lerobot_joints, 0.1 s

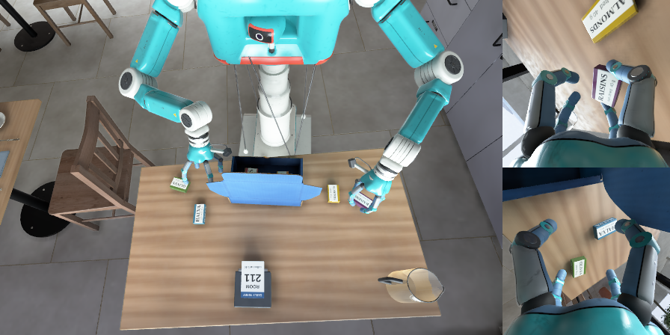R joints 47 39 -46 107 36 -92 112, 525 -198 100, 47 -4 -88, 52 -80 31, 105, tips 0 -59 123, 58 0 123, 0 59 123, -59 0 123. L joints 39 53 -39 88 65 -57 41, 578 299 59, 46 -32 -83, -89 -24 -39, 54, tips 0 45 123, 23 0 120, 0 -22 119, -44 0 123. Torso joints 392. Base. Camera 860 60 918, -41 -12 -90, -9 99 -9
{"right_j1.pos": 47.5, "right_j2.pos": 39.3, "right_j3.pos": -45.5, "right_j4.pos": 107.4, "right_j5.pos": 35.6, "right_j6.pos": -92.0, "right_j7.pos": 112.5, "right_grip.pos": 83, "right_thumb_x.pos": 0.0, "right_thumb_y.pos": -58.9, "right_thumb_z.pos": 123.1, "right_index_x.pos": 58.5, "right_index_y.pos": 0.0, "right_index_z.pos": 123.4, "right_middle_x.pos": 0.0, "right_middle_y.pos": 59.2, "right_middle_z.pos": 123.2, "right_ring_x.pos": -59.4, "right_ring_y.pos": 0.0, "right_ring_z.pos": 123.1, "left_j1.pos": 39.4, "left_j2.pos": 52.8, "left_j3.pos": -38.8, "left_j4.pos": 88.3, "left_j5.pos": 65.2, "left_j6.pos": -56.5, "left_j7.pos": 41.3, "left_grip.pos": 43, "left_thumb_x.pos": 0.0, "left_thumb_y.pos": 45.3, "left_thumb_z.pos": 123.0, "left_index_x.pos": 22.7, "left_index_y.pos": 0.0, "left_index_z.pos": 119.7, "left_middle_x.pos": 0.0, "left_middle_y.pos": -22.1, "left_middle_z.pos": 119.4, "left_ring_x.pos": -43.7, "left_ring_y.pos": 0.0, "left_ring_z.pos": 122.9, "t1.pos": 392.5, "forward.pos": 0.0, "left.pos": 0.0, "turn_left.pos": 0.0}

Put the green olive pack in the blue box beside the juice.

{"right_j1.pos": 44.3, "right_j2.pos": 44.3, "right_j3.pos": -42.6, "right_j4.pos": 105.4, "right_j5.pos": 37.3, "right_j6.pos": -88.7, "right_j7.pos": 109.2, "right_grip.pos": 83, "right_thumb_x.pos": 0.0, "right_thumb_y.pos": -59.1, "right_thumb_z.pos": 123.1, "right_index_x.pos": 58.7, "right_index_y.pos": 0.0, "right_index_z.pos": 123.2, "right_middle_x.pos": 0.0, "right_middle_y.pos": 59.5, "right_middle_z.pos": 123.1, "right_ring_x.pos": -59.4, "right_ring_y.pos": 0.0, "right_ring_z.pos": 123.2, "left_j1.pos": 39.4, "left_j2.pos": 52.8, "left_j3.pos": -38.8, "left_j4.pos": 88.3, "left_j5.pos": 65.2, "left_j6.pos": -56.5, "left_j7.pos": 41.3, "left_grip.pos": 31, "left_thumb_x.pos": 1.0, "left_thumb_y.pos": 32.2, "left_thumb_z.pos": 121.7, "left_index_x.pos": 22.6, "left_index_y.pos": 0.0, "left_index_z.pos": 119.7, "left_middle_x.pos": 0.0, "left_middle_y.pos": -22.0, "left_middle_z.pos": 119.5, "left_ring_x.pos": -25.0, "left_ring_y.pos": 7.0, "left_ring_z.pos": 119.5, "t1.pos": 392.4, "forward.pos": 0.1, "left.pos": 0.0, "turn_left.pos": 0.0}
